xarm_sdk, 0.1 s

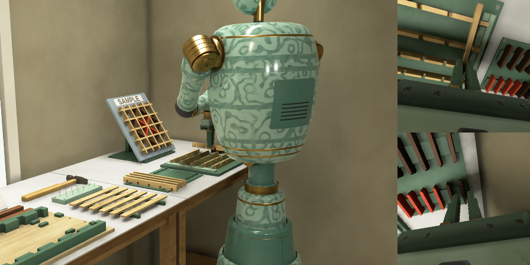R 484 -292 46, 5 -8 -100, 47 -88 9, 16. L 438 -58 64, -1 1 -100, 47 -88 -1, 6. Base. Camera -1448 1177 569, 83 -52 -20, -53 -85 0
right.set_servo_cartesian([484.4, -292.4, 46.1, 174.7, -0.1, 28.5])
right.set_gripper_position(122)
left.set_servo_cartesian([438.0, -58.0, 63.8, -179.1, 0.4, 27.9])
left.set_gripper_position(48)
base.move(0.0, 0.0, 0.0)

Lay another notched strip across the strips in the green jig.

right.set_servo_cartesian([484.2, -291.9, 46.3, 174.7, -0.1, 28.5])
left.set_servo_cartesian([443.5, -64.8, 56.3, -180.0, 0.2, 27.9])
left.set_gripper_position(0)
base.move(-0.1, 0.1, 0.0)
